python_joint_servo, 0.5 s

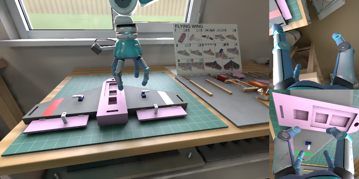R joints 95 48 -98 95 -80 71 -64, 481 -183 84, -2 -4 -100, 60 -80 2, 91, tips 0 -54 123, 49 0 123, 0 51 123, -50 0 123. L joints 92 73 -77 119 -77 86 -102, 402 255 196, 1 1 -100, -97 -23 -1, 122, tips 0 68 123, 93 0 111, 0 -68 123, -96 0 109. Torso joints 411. Base. Head -26 28. Camera 159 -41 232, 79 -40 -46, -45 -90 0
right.servo_j([1.661, 0.840, -1.706, 1.654, -1.397, 1.235, -1.123])
right.gripper.move(0.091)
right.move_thumb(0.000, -0.054, 0.123)
right.move_index(0.049, 0.000, 0.123)
right.move_middle(0.000, 0.051, 0.123)
right.move_ring(-0.050, 0.000, 0.123)
left.servo_j([1.601, 1.266, -1.341, 2.070, -1.344, 1.500, -1.775])
left.gripper.move(0.122)
left.move_thumb(0.000, 0.068, 0.123)
left.move_index(0.093, 0.000, 0.111)
left.move_middle(0.000, -0.068, 0.123)
left.move_ring(-0.096, 0.000, 0.109)
torso.move(0.411)
base.move(0.000, 0.000, 0.000)
head.move(-0.462, 0.481)

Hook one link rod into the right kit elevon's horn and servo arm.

right.servo_j([1.649, 1.276, -1.803, 1.891, -1.427, 1.168, -0.780])
right.gripper.move(0.056)
right.move_thumb(0.000, -0.039, 0.123)
right.move_index(0.027, 0.000, 0.123)
right.move_middle(0.000, 0.028, 0.123)
right.move_ring(-0.028, 0.000, 0.123)
left.servo_j([1.606, 1.268, -1.339, 2.070, -1.339, 1.505, -1.775])
left.gripper.move(0.121)
left.move_index(0.096, 0.000, 0.108)
left.move_middle(0.000, -0.067, 0.123)
torso.move(0.409)
